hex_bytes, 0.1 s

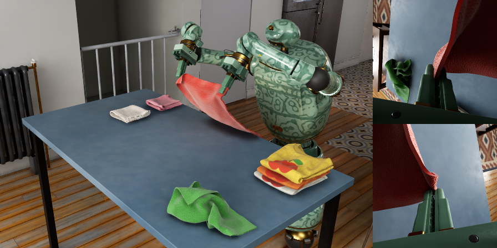R -26 498 1672, -24 76 -61, -61 -61 -51, 3. L 142 503 1477, -47 79 -39, 60 61 51, 3. Base. Camera 1553, 0 40 92, 100 0 0

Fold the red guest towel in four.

7D486F88F7DB7F17F7F9380479989982C7FA806FFC800800800
